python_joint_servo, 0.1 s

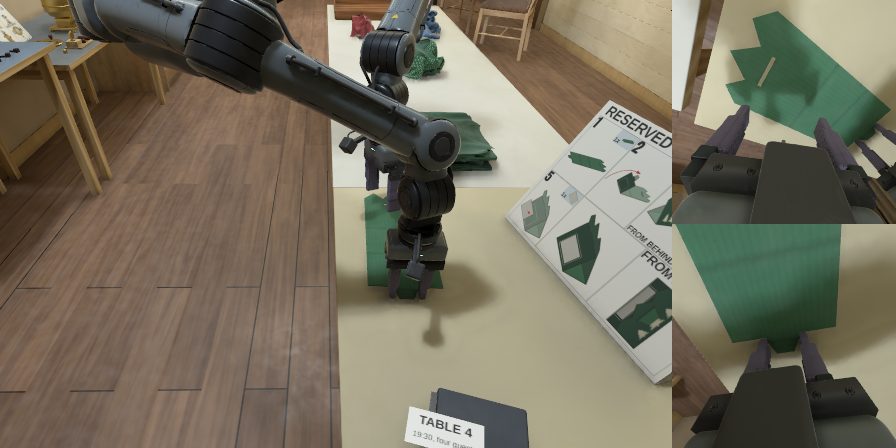R joints 94 14 -127 64 -58 19 23, 595 -169 13, -1 -1 -100, 85 52 -1, 43. L joints 101 10 -119 102 -57 0 -126, 447 7 62, 11 -8 -99, 79 -59 13, 94. Torso joints 624. Base. Camera 760 -682 580, -41 66 -63, 84 54 2
right.servo_j([1.634, 0.239, -2.220, 1.116, -1.020, 0.324, 0.394])
right.gripper.move(0.043)
left.servo_j([1.768, 0.176, -2.078, 1.776, -0.994, -0.008, -2.204])
left.gripper.move(0.094)
torso.move(0.624)
base.move(0.000, 0.000, 0.000)

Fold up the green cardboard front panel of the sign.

right.servo_j([1.585, 0.134, -2.211, 0.939, -1.041, 0.372, 0.113])
right.gripper.move(0.039)
left.servo_j([1.739, 0.167, -2.096, 1.755, -0.975, -0.028, -2.217])
torso.move(0.627)
base.move(0.000, 0.000, 0.001)
